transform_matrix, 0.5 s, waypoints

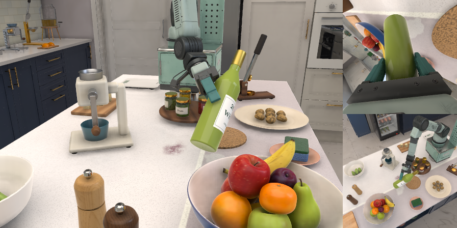R 549 199 152, 60 51 -61, -73 3 -68, 77. Camera 1406 313 434, -90 -26 -34, -28 96 -1
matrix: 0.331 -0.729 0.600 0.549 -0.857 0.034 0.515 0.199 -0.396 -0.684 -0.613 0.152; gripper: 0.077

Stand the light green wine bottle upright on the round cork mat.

matrix: -0.089 -0.860 0.503 0.483 -0.728 0.400 0.556 0.204 -0.679 -0.317 -0.662 0.172; gripper: 0.067
